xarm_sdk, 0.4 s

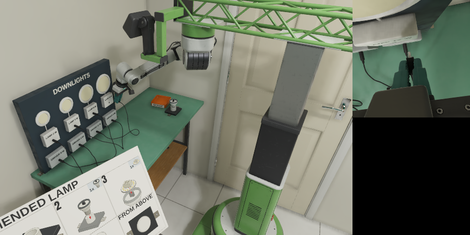R 842 17 196, 35 3 -94, 9 -100 0, 11. Base. Camera -165 960 961, 44 -71 -55, -84 -54 2
arm.set_servo_cartesian([841.9, 16.8, 195.8, -180.0, -20.7, 5.1])
arm.set_gripper_position(98)
base.move(0.0, 0.0, 0.0)

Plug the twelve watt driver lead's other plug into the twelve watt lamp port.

arm.set_servo_cartesian([855.9, 39.5, 184.9, -179.8, -20.9, 5.3])
arm.set_gripper_position(0)
